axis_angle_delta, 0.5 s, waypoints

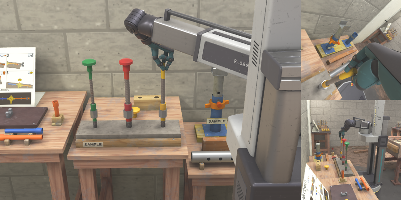R 496 407 1084, 0 -2 -100, 45 -89 2, 0, tips -2 43 117, 23 49 119, 6 60 124, -8 29 67, -17 30 59. Base. Camera -830 449 1566, 90 1 -43, 0 -100 -2

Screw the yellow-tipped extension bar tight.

position: -0.2 -0.1 0.3; rotation: 0.46 0.05 -0.89 1.0; gripper: 3.4; thumb: 1.8 -2.0 0.5; index: 0.1 2.2 0.4; middle: 0.0 1.1 -0.1; ring: 0.0 0.2 1.1; little: 0.0 0.2 1.2
base: 0.0 0.0 0.0
